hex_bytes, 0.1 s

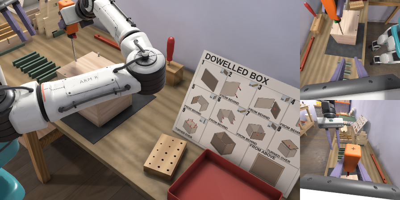R -274 508 1001, -51 58 63, 77 -1 63, 42. L -442 580 1042, 40 90 -17, -41 1 -91, 37. Base. Camera 812, 1 65 76, 100 -1 0

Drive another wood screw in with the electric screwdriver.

7F47FD809800800800BF9800800800800800800B67800800800
